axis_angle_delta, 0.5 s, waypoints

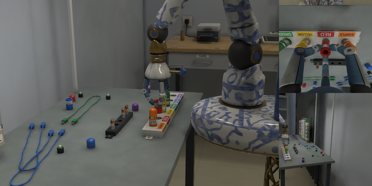R 354 30 89, 0 -1 -100, 50 87 -1, 22, tips 0 -19 145, 17 9 145, -16 9 145. Base. Camera 61 1266 489, 27 -92 -28, -96 -28 -2

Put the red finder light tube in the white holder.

position: 0.0 0.0 -0.2; rotation: 0.55 -0.62 0.56 0.7; gripper: 0.7; thumb: 0.0 1.1 -0.5; index: -1.4 -0.8 -0.8; middle: 1.3 -0.8 -0.7
base: 0.0 0.0 0.0
